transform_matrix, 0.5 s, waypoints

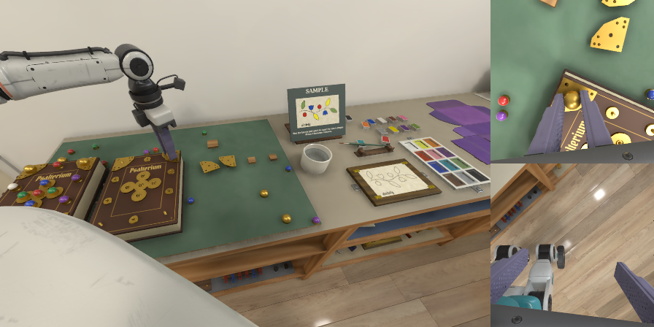R 311 -309 294, 0 0 -100, -17 -98 0, 128. L 415 441 86, 0 0 -100, -32 -95 0, 24. Base. Head 27 46. Camera 142 36 480, 62 32 -72, 46 -89 0
right matrix: 0.985 -0.174 0.001 0.311 -0.174 -0.985 0.003 -0.309 0.000 -0.003 -1.000 0.294; gripper: 0.128
left matrix: 0.948 -0.318 0.000 0.415 -0.318 -0.948 0.000 0.441 0.000 0.000 -1.000 0.086; gripper: 0.024
base: 0.000 0.000 0.000
head: 0.473 0.803

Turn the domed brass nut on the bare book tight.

right matrix: 0.985 -0.174 0.001 0.311 -0.174 -0.985 0.002 -0.309 0.001 -0.003 -1.000 0.295
left matrix: 0.130 -0.992 0.000 0.415 -0.992 -0.130 -0.002 0.442 0.001 0.000 -1.000 0.086; gripper: 0.000
